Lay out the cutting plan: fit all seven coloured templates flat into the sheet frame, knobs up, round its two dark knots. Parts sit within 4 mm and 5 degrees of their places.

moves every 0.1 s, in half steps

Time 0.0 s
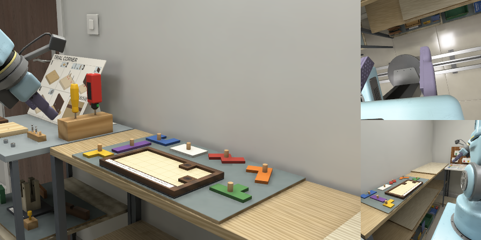C513 R445537428547575546565506424072e385442452

hold
B500497500
B500488500
B501476500
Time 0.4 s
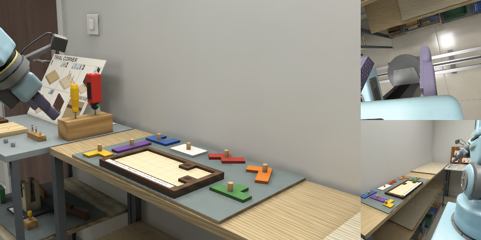C513 R447537426547575546565506424072e387442451

B501464500
B501455500
B501447500
B501441500
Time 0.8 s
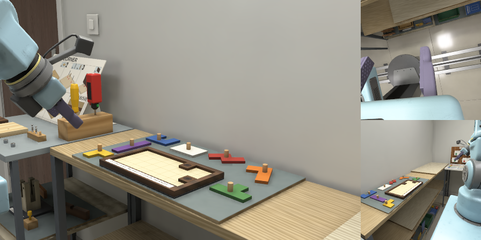C513 R459537414547575546565506424072e400442437

B502439500
B502438500
B501440499
B501445499
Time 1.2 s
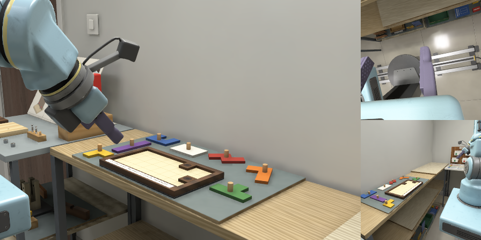C513 R480537392547575546565506424072e419442418

B501450500
B501458500
B501469500
B500480500
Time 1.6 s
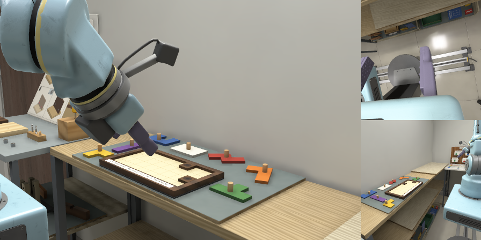C513 R492537379546575546565506424072e432442404

B500492500
hold
hold
hold
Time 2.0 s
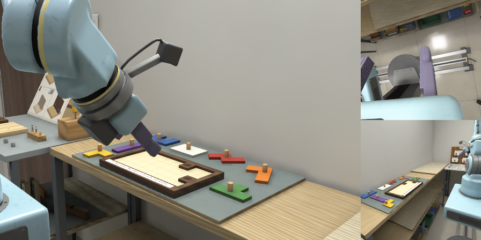C513 R492537379547575546565506424072e433442403

hold
hold
R500502516500496500460
R499504539500492500460
R498506567498488501460
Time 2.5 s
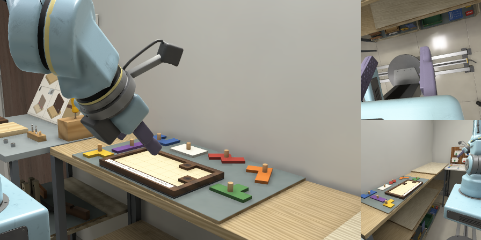C513 R492537383545575548567506426060e433442404

R496508590498482501463
R496510608498478501500
R496512616498476501500
R496512618498476500500
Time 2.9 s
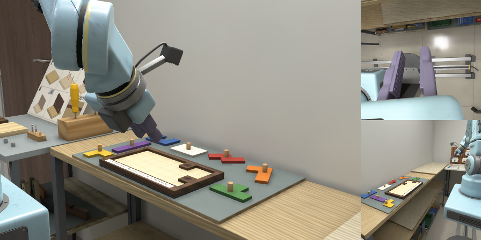C513 R492539405537577552578506437023e430439412

R495512620498476500500
R496512618498476501500
R494512616498476501500
R496512618498476500500
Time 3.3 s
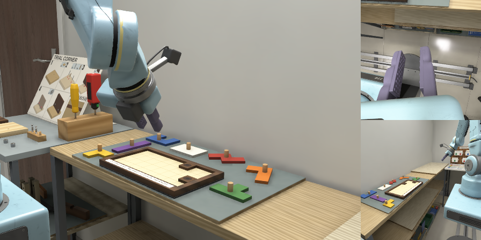C513 R491542431526578557588505452023e429438419

R496512616498476500500
R496512618498476500500
R496514616498476500500
R494514618498476500500
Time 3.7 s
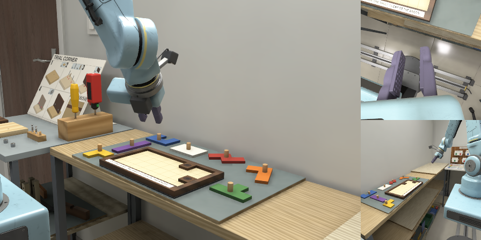C513 R490545457516579559595504469023e433439426

R496514618498476500500
R496514616498476500500
R497514614498476500500
R496514616498476500500e539520541
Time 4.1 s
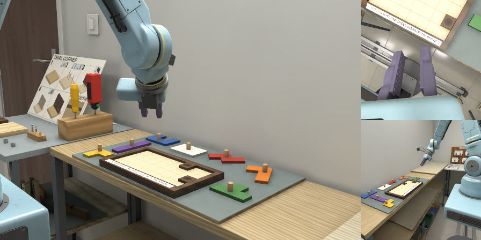C513 R489548483505580559599503487023e440443435

R494514616498476500500
R495516614498476500500
R496516618498476500500
R497516614499476498500
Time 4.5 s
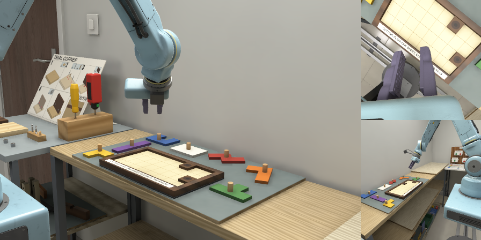C513 R488552505496581558600503503023e448448447

R496518614499476498500
R497518614499476498500
R497518614499476498500
R495520614500476498500
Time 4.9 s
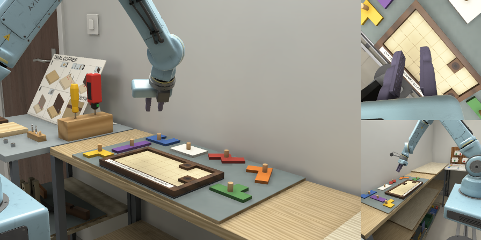C513 R487555530487583555598502521023e453458463

R497522614500478500500
R497524614498476500500
R496526614499476498500
R497528611499478498500
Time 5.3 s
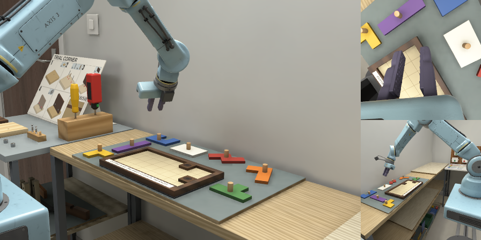C513 R486561556477583550592502539023e456472481

R496530606499478498500
R498534592500480498500
R498534576500484498500
R501528548500490498500
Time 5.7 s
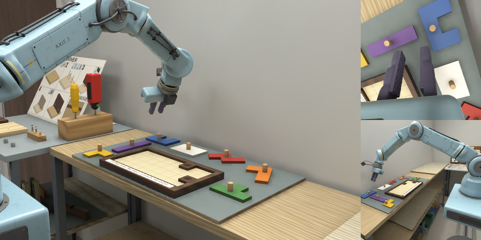C513 R486569579470584545584501554023e458491496

R500524527
R501514511
hold
hold
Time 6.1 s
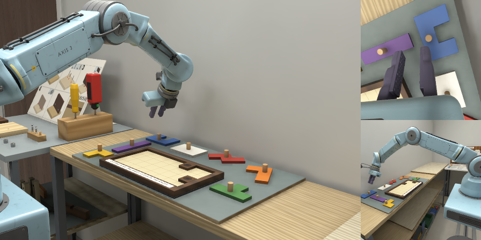C513 R486572583470585544583500556023e458496499

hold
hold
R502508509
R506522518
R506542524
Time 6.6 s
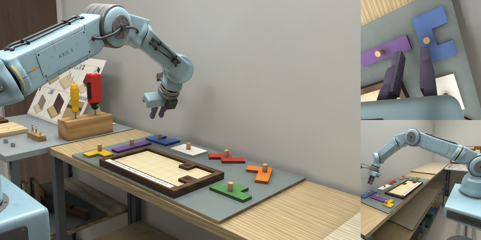C513 R486574585470584544583500556023e458499500

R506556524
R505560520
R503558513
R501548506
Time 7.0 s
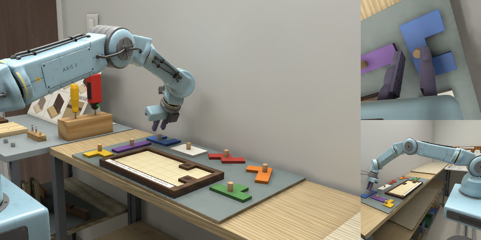C513 R487585589470585544583500556023e460512504

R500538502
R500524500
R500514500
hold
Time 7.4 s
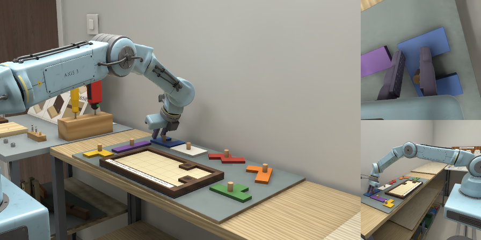C513 R487592589470584544583500556023e460516505

hold
R500500500
hold
R500500500
R500488500
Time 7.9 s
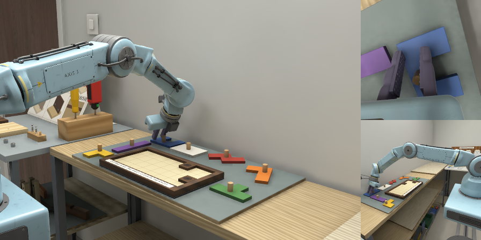C513 R487592589470584544583500556023e460516505

R500474498
R509460488500498502500
R518460476
R521488472
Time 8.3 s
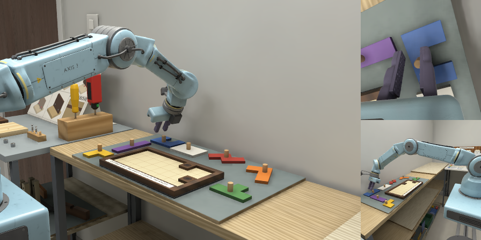C513 R489585587469584544583501556023e461511503

R516518475
R510536486
R501532496
R498524500
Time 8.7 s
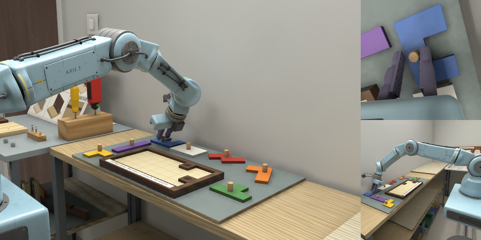C513 R491591583469584544583501556023e463512502

R498516500
hold
hold
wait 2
R500500500500502500488
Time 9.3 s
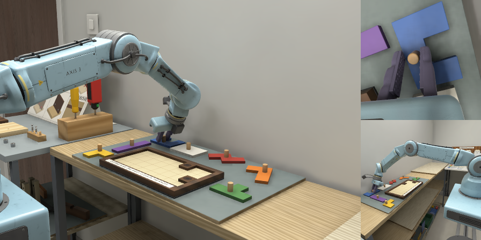C513 R491593583469584544583501556023e464513502

hold
R500500500500500500500
hold
R500498498
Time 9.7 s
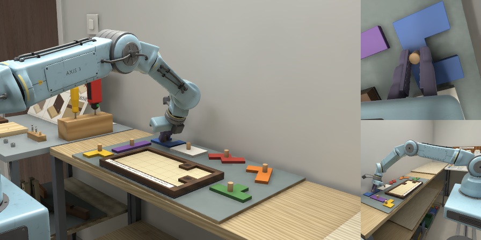C513 R491593583469584544583501556013e463513502

R499486498500502500497
R497474495500506500500
R492470482500520500500
R487472468500536500500
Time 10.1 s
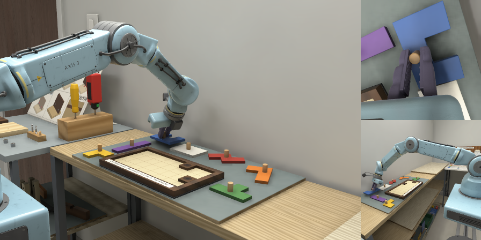C513 R490589581473584546587501550013e462505500

R481476458500548500500
R477484451500554500500
R477490445500560500500
R476492438500564500500
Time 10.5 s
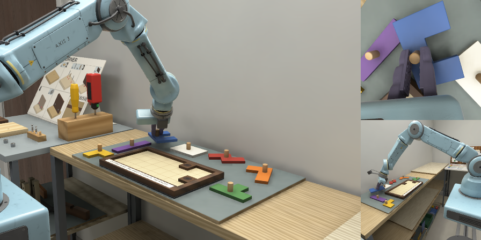C513 R486585571493584554599501511013e457486493

R476496438500562500500
R477500441498560501500
R480502439498560501500e526476453
R477500441498560500500e522484460
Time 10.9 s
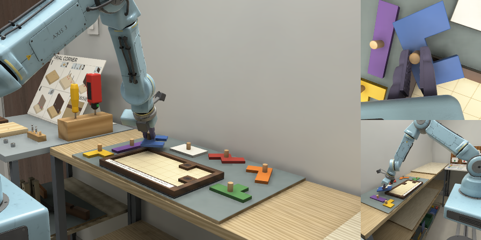C513 R481584558517585550594501465013e460477483

R477500443500560498500e508486477
R475502442500560498500
R480504448500552500500
R484508457500542500500
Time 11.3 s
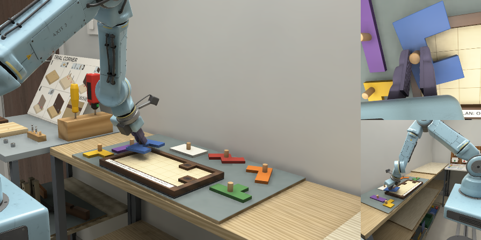C513 R475585545537584539571501429013e459473481

R489510469498532500500
R492512482498520500500e498506508
R496510491500510500500e510510500
hold
